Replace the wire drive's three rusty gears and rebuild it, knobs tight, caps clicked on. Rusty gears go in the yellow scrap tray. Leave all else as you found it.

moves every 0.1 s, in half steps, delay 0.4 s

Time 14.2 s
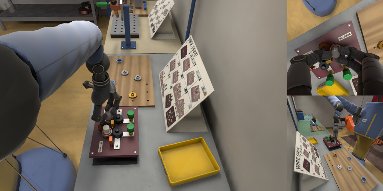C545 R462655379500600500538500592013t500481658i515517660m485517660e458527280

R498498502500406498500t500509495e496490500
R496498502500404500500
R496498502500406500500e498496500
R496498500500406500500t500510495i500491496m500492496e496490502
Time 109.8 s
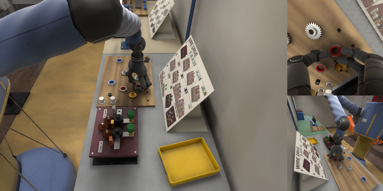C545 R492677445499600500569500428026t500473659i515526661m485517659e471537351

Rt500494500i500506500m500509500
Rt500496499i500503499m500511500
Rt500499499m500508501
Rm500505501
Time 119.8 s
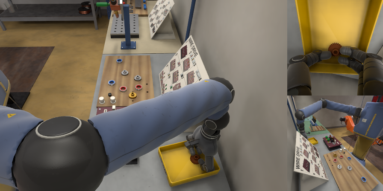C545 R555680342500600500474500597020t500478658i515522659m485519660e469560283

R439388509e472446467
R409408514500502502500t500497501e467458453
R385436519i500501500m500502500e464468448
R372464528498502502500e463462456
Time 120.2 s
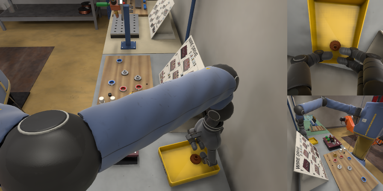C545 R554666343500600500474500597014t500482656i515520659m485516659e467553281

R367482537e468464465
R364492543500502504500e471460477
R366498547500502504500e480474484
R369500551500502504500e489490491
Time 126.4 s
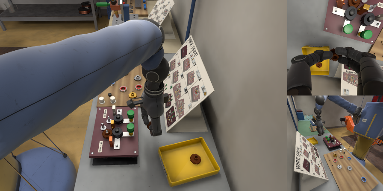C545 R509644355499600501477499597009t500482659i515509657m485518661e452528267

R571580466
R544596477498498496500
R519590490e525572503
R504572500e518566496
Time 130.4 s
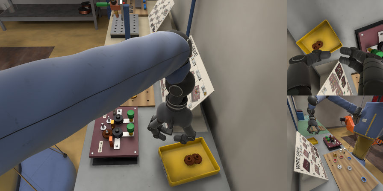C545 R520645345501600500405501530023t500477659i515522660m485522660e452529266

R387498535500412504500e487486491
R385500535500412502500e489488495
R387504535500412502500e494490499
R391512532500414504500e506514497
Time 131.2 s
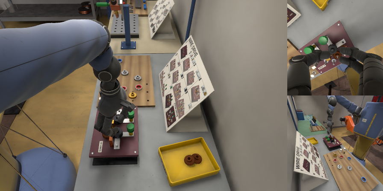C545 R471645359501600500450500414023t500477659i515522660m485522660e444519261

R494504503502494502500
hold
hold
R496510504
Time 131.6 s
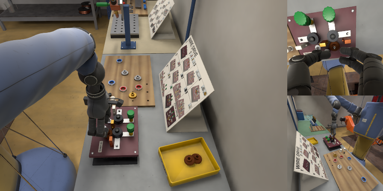C545 R461652361500600500485500401023t500477659i515522660m485522660e447524263

R496524504
R496532504
R498532502
R496532500
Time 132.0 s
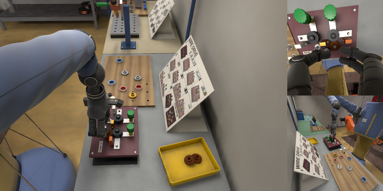C545 R460653362500600501486501401023t500477659i515522660m485522660e447525262

R496528502e512532499
R496520502e511540493
R498508502t500503500i500496500m500496500e505532489
R498502500i500499500m500495500e501520492
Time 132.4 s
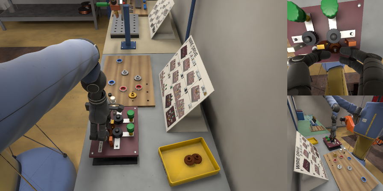C545 R460660362499600500486500401023t500477659i515522660m485522660e450529264

Rt500503500i500501500m500495500e501512494
R498502502t500503500m500495500
Rt500503500m500495500
Rt500503500m500497500
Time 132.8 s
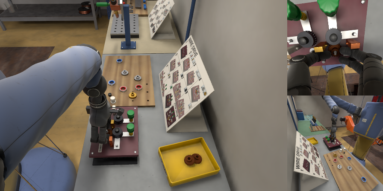C545 R460664362500600501486500401020t500478659i515521660m485520660e453535263

Rt500499500m500499499
Rt500504497i500496499m500495497
Rt500510494i500491496m500490494
Rt500514492i500488495m500487493
hold
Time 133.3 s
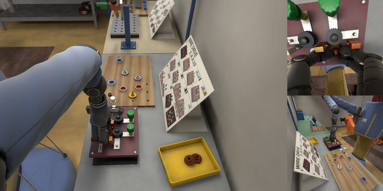C545 R460664362500600501486501401015t500481658i515522659m485516661e453536263

Rt500514492i500488496m500488494
Rt500514492i500487495m500492496
Rt500514492i500486495m500496499
Rt500513493m500499501
R500502498t500511494i500488496m500501502
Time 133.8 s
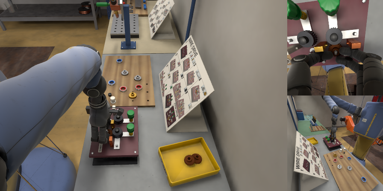C545 R460664363500600501486501401008t500483657i515520658m485509657e453536263

Rt500509495i500489497m500503503
Rt500507496i500491497m500504502
Rt500506497i500492498m500504502
R500500498t500504498i500493499m500504502
R500488498i500494499
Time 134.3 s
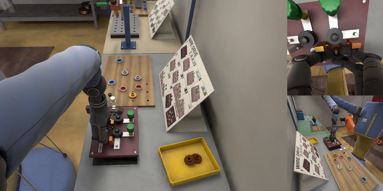C545 R460664363500600501487501401004t500485658i515521659m485501654e453536263

R500472498
R498454500
R500440500t500504497m500501500
R511434495498498500500
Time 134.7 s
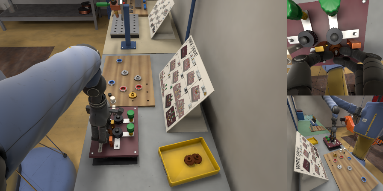C545 R460664363500600501487501401006t500484658i515520659m485506657e453536263

R529434489498494500500t500502498i500496498m500503501e476472485
R562448477500488500500t500503498i500495498m500502501e476482483
R595464465500486500500t500505497i500494497m500500501e482494480
R612482457500484500500t500506497i500493497m500498499
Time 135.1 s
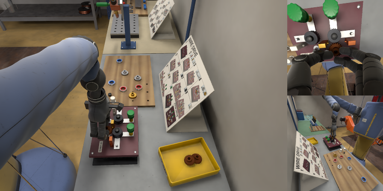C545 R460656362500600501486501401007t500484659i515520660m485507658e450532261

R618492457500484498500t500507496
R618498455498484498500i500492497m500497499
R616498455498484498500e511504513
R616502455500484496500t500506497m500499500e514504519
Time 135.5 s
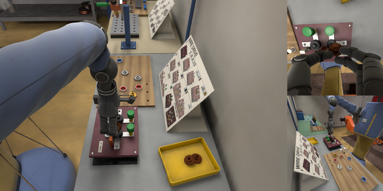C545 R474645357499600501494501400009t500483659i515520660m485509659e445527257

R616514455500484496500i500493497e521512522
R610536458500484496500t500505497m500501500e529524529
R597558463500484496500e534532531
R572580474498486496500t500504498i500494498m500502501
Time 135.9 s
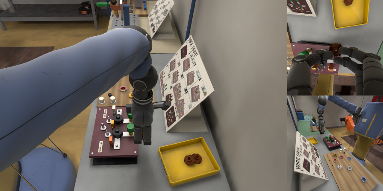C545 R500645347498600500507501400007t500484658i515520660m485506658e447529258

R543592485498488496500
R517588494500492496500e524570499
R502572498500496496500e517570490
R496560498500498496500e511552493
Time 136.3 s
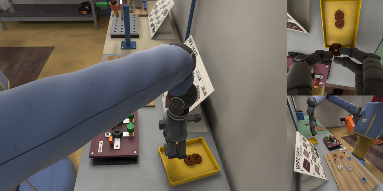C545 R525653338498600501519501402007t500484659i515520660m485506658e452533264

R496550502e512550497
R496530504e507544493
R496516502t500503498i500496498e503532492
R498504500t500501499i500498499e501520494
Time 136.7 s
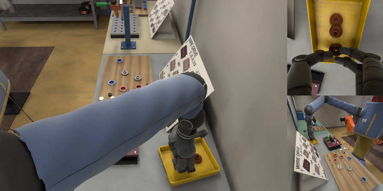C545 R531672336498600500525500403008t500484659i515520661m485508658e458545266

Rt500499500i500501500m500501500
Rt500498500i500502500m500502500
Rt500497500i500504500m500504500
Rt500495500i500505500m500505500
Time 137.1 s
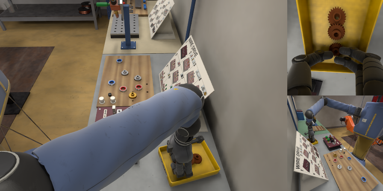C545 R531680336500600500526500403008t500484659i515520660m485508658e459553265

Rt500493501i500507501m500511501
Rt500494500i500507501m500510501
Rt500495500
Ri500504501m500504501
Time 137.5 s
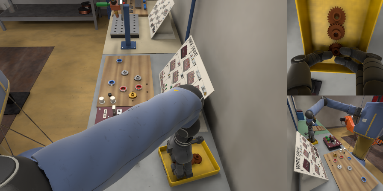C545 R531680336500600500526500403011t500482659i515522660m485510658e459553264

Rt500501501
Rt500502500
Rt500502500i500497500
Rt500502500i500494500
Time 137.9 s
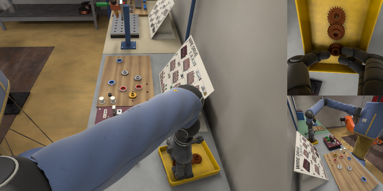C545 R531680336500600500526500403026t500475658i515527660m485520659e459553264

Ri500494500
R498494502i500494500
R498480502t500501499i500498498m500498499
R498460502t500502499i500498498m500496499
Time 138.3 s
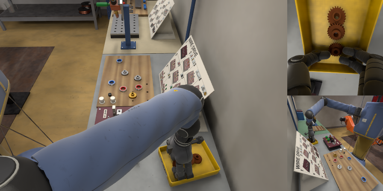C545 R531680336500600500526500403027t500476658i515529660m485522660e459554264

R496430502500502500500t500501499m500498499
R493406507500506500500t500498500i500500501m500501500
R483392526500512500500t500497501i500501501m500504501
R471388551500516502500e496450519
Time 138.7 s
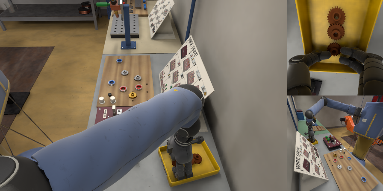C545 R531679336500600500525500403022t500477658i515523660m485522660e459553264

R458406579498518502500e503432544
R447430602498520502500e508436555
R440458615498520502500e519464560
R441480621500518502500e527486563
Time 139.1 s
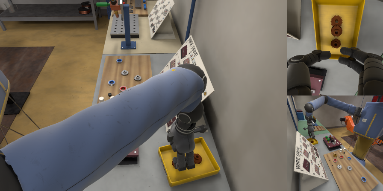C545 R530661338501600501521501402023t500477658i515523660m485521660e456545262

R443494623500518502500e532494571
R446496627500518500500e526472588
R446496629500518500500e522468594
R448494629500518500500e526488592
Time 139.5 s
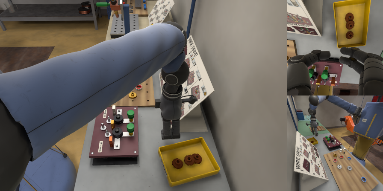C545 R519645359500600500506500400025t500476658i515523660m485523660e457533273

R452498628502518502500e528504593
R458500629502518502500
R462498629502518500500
R464496631502520500500
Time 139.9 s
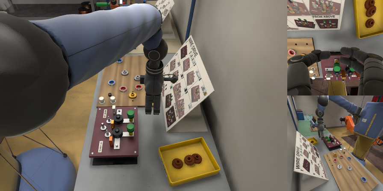C545 R507645386500600499492499400025t500476658i515523660m485523660e462526292

R466496633502520500500e515510613
R468502632500518500500e509508620
R472510632500518500500
R476524629502518500500e505528618
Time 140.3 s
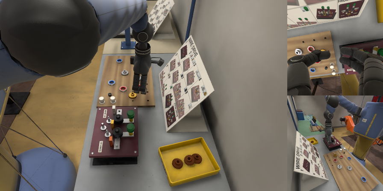C545 R497645414500600500478500402025t500476658i515523660m485523660e468527314

R481550617502518498500e495520615
R487570598502518498500e495534603
R491578563502514498500e505552566
R495574531502512498500
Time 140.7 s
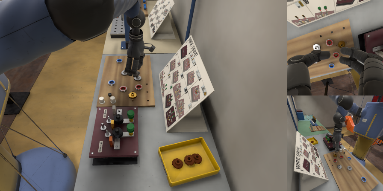C545 R491646443499600499464499407025t500476658i515523660m485523660e469529341

R499548508
R498524500502504498500
R496508500
hold
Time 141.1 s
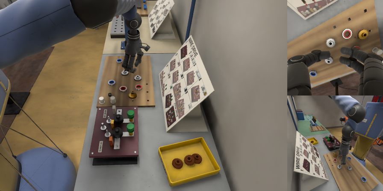C545 R487660464499600499452499412025t500476658i515523660m485523660e468536364

hold
hold
hold
hold
